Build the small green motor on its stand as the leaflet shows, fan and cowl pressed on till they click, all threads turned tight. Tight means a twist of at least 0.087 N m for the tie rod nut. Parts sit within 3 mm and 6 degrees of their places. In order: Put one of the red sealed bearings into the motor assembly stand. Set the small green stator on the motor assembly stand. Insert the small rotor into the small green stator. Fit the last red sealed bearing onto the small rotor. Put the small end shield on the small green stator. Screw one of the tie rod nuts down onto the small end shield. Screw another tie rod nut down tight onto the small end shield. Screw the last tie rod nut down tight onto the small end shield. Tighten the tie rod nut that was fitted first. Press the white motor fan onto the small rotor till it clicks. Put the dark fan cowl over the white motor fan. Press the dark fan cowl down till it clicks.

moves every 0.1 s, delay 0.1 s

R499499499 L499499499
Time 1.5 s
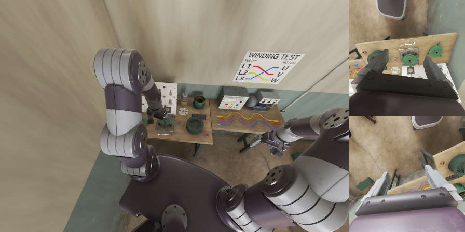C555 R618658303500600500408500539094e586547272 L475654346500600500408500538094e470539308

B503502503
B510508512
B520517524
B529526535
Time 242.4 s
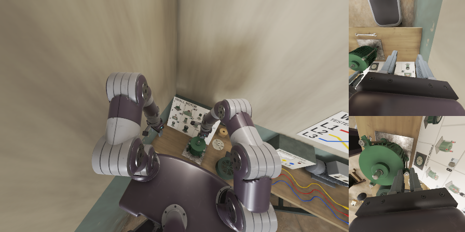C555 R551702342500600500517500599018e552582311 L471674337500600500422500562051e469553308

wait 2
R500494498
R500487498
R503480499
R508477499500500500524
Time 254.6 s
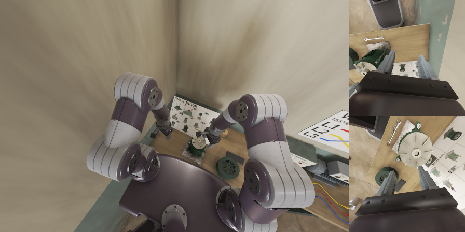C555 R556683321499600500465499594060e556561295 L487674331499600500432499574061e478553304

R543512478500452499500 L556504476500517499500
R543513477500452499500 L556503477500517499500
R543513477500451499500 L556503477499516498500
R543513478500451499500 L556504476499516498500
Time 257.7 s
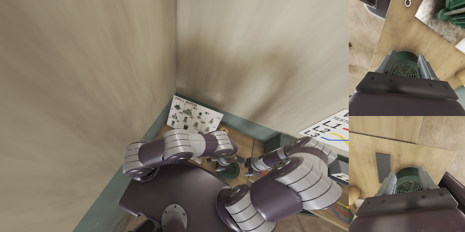C555 R622721287499600501484501401060e608595278 L574721295500600500516500599061e538604290

hold
hold
R498502500 L500501502
R497507501 L502504504
R494515503 L503509503
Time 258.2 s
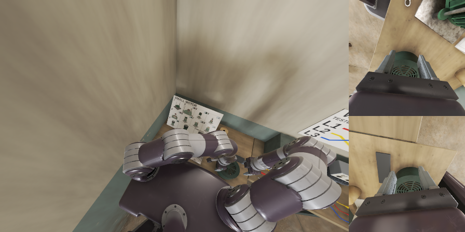C555 R621721288499600501484501401060e608596279 L575721296500600500516500599061e538604290

R493522504 L503514502
R495526502 L501522500
R497526501 L500528499
R497521500 L501526499
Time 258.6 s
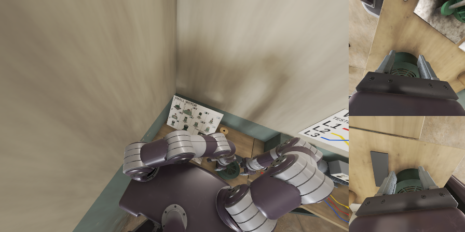C555 R619731289499600500484500401060e608605281 L576728297500600500516500599061e539612290

R497515500 L500521499
R496509500 L501513499
R496505500 L501508499
R497502500 L501503499
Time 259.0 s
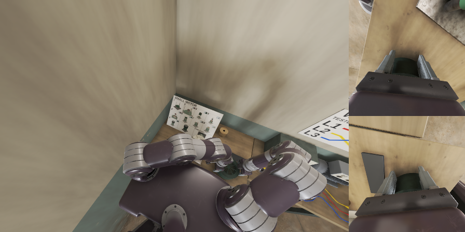C555 R618739289499600501484500401060e608613282 L577738296500600500516500599061e539622290

hold
hold
hold
R497499500 L500499500
R494499500 L503499499
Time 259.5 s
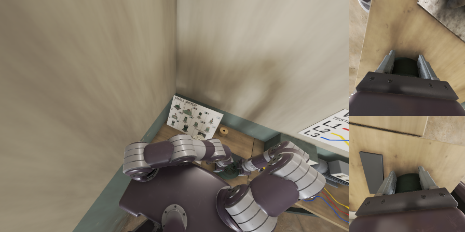C555 R618740289499600501484501401060e608613282 L577739296500600500516500599061e539624290

R492499500 L505499498
R491499500 L507499498
R491499500
hold
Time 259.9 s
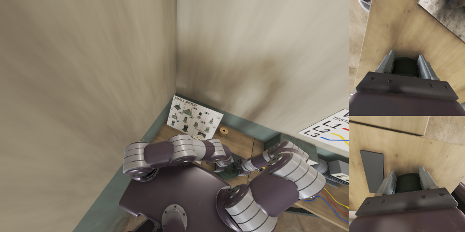C555 R618740290501600501486501401061e607613282 L578739296500600500515500599061e539624290

R492499499
L506499498
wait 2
R492494499 L506494498
R492487499 L505487498
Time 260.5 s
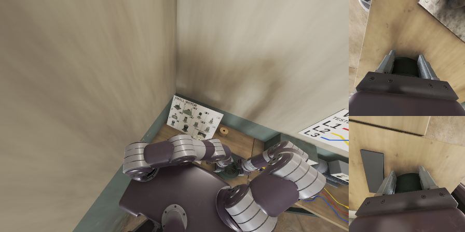C555 R618740290501600501486501401061e607613282 L578739296500600500515500599061e539624290

R493475499 L506475499
R492465499 L506464499
R490456500 L503455499
R487451502 L501450501
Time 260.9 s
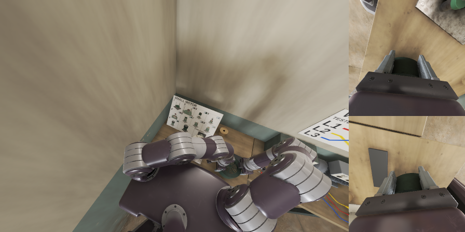C555 R617730290501600501486502401060e606604282 L577730296500600500515500599061e539614290

R484450504 L497448504
R480451507 L494449506
R476452510 L489451509
R472454512 L486454511
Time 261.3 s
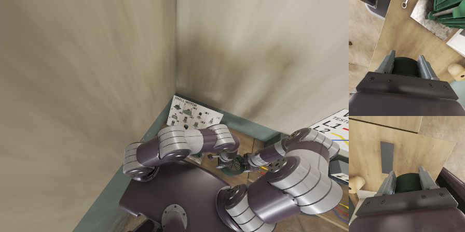C555 R614709292501600501486502401060e600584281 L574709299501600500515500599061e536593292

R468457514 L482457513
R464461516 L478459516
R461465518 L475463518
R459467520 L473466520
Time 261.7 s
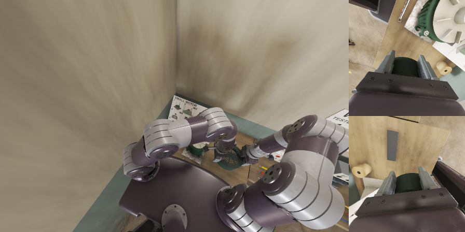C555 R604691299501600501486501401060e588567282 L563691305501600500515500599061e527575295

R457471522 L471470520
R456473523 L470472522
R455475524 L470474522
R454475524 L469475523
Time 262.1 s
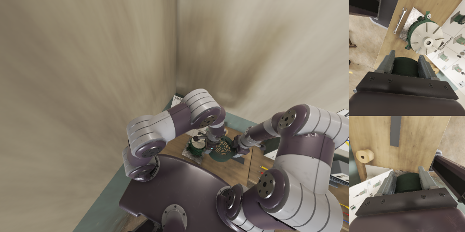C555 R589678308501600500486500401061e575557282 L548678315501600500515500599061e514561300

R455476525 L469476523
R454479525 L469479523
R457491524 L472491522
R463505521 L478505519
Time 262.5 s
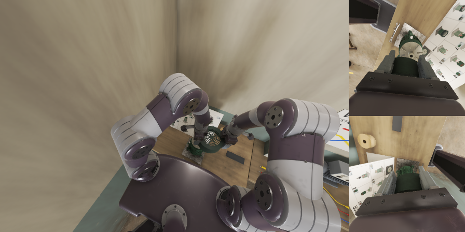C555 R572669318501600499486499401061e563552283 L532669325501600500515500599062e501553303

R474518515 L489517512
R483524509 L498524506
R490522505 L505522502
R493516503 L507516500
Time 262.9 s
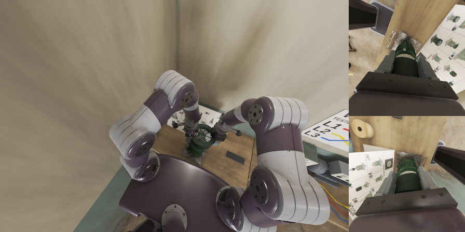C555 R563676324500600499486499401061e559558290 L523676331501600500515500599062e500556309

R493509502 L507510499
R493504502 L507505499
hold
L508499500
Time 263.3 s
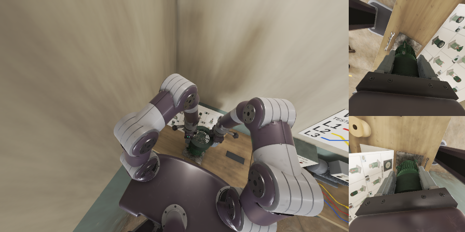C555 R563682324500600499486499401061e559562293 L522682331500600500515500599062e502560312

hold
R494498503
hold
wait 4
R493502504 L508503501
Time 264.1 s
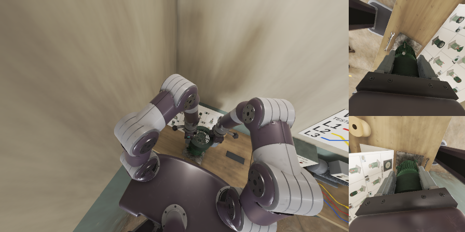C555 R563682324500600499486499401061e559562293 L522682331500600500515500599062e502560312

R494508504 L508509501
R494515505 L509516502
R494519506 L509519502
R494516506 L509517502
